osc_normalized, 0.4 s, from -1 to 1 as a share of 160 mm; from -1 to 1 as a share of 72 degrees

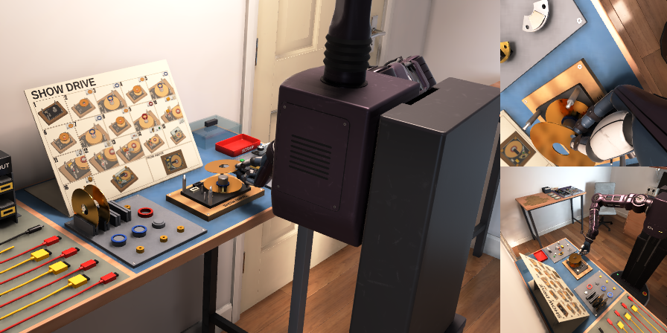R 469 -339 84, 98 11 -16, -16 -4 -99, 0, tips 12 34 104, 18 42 105, 5 42 105, -9 36 47, -18 35 43. Base. Camera -380 842 754, 52 -75 -41, -81 -59 6

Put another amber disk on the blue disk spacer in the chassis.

[0.002, 0.001, -0.095, 0.000, -0.001, 0.004, 1.00, 0.000, 0.000, 0.000, 0.000, 0.000, 0.000, 0.000, 0.000, 0.000, 0.000, 0.000, 0.000, 0.000, 0.000, 0.000, 0.000, 0.000, 0.000]
